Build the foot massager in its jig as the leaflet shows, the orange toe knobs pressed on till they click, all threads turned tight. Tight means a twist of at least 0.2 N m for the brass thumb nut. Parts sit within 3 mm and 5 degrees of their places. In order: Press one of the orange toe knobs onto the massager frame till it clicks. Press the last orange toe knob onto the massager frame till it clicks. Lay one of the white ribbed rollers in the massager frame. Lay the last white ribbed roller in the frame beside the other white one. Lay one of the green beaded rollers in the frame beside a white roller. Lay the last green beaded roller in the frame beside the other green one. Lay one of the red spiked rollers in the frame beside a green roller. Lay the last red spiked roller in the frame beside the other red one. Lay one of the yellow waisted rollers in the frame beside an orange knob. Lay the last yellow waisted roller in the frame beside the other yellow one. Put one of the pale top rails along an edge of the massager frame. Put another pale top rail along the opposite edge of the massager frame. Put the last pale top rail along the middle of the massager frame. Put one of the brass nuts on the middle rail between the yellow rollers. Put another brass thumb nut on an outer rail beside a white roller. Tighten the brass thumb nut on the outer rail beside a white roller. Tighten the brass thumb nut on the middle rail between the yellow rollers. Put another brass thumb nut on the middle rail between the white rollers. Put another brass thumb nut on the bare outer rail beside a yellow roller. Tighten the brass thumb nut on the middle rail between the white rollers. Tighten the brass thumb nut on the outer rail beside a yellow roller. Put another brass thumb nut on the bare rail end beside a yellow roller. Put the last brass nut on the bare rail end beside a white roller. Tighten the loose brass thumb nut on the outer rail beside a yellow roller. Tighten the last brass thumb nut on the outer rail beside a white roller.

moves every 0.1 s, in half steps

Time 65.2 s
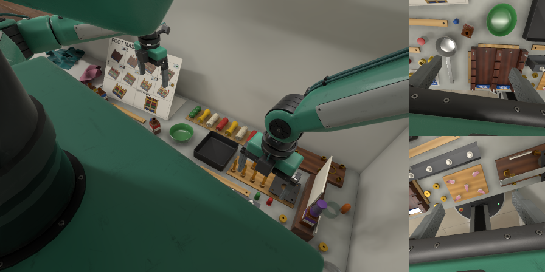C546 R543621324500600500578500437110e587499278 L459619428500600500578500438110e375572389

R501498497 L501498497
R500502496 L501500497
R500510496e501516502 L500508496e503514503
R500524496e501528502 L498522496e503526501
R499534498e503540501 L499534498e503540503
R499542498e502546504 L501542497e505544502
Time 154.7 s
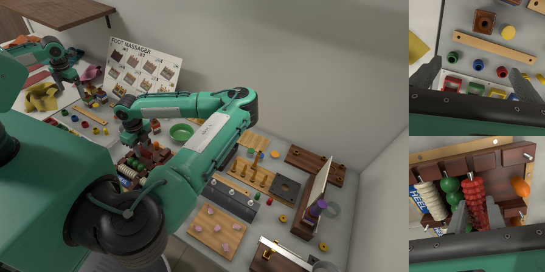C546 R450678388511599493552500585030e530600368 L357665460500600500592500462110e287617400

hold
R502506499502500499500
R503512497e491500505
R502514499e494502505 Le505508503
R499512498
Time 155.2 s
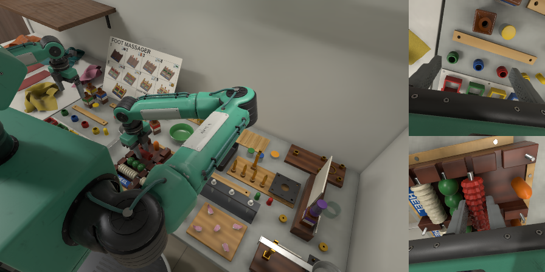C546 R450681389512599494552499585030e529600369 L357665460500600500592500462110e287617400

R499512498
R500510500503500503500
R503514497505500509500
R502518496509500514500
R500516497509500514500
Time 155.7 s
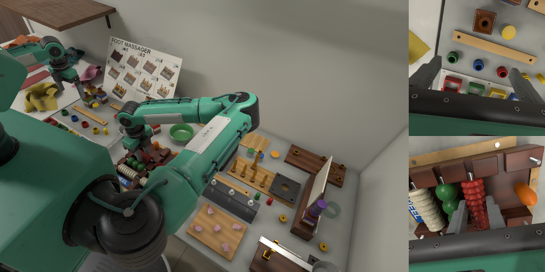C546 R450684389508600496552499585030e532603367 L357665460500600500592500462110e287618400

R500510497508500509500
R500504497504500505500
hold
R502498499
hold
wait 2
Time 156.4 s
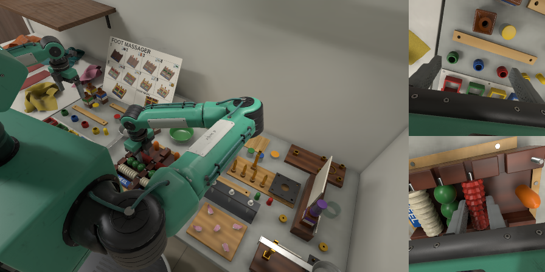C546 R450686389502600500552499585030e534605365 L357665460500600500592500462110e287618400

R502498499500500500510
R502498499500500500505
R502496499
R499492496
R500478497
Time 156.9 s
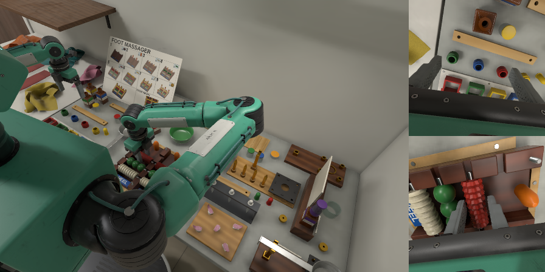C546 R450685389502600500552499585035e534605365 L357665460500600500592500462110e287618400

R500460497
R502430499
R504408499
R525408508500510500500e524444478
R550424521500524500500e535454467
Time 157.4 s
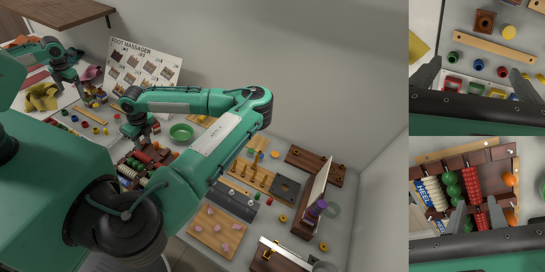C546 R453666390502600500556499583035e537594363 L357665460500600500592500462110e287618400

R583448539501540502500e551472451
R607470550501552502503e559488442
R619486555500558500500e554496443
R621494557500560500500
R620498560500560500500
